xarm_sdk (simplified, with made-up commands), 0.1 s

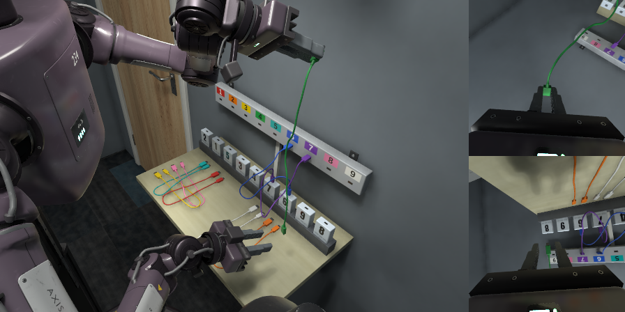R 465 -46 139, 87 32 -37, -33 94 3, 32. L 540 20 572, 90 10 -43, -36 72 -59, 15. Base. Camera 351 -517 796, 8 77 -63, 99 -10 0
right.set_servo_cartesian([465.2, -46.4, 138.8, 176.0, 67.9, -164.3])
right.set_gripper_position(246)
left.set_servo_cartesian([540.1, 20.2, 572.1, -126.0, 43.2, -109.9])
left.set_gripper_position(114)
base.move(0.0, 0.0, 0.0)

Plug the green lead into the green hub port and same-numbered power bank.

right.set_servo_cartesian([496.3, -34.5, 150.3, 175.8, 64.2, -165.7])
left.set_servo_cartesian([540.2, 20.7, 572.0, -126.0, 43.2, -110.0])
left.set_gripper_position(2)
base.move(0.1, -0.1, 0.0)
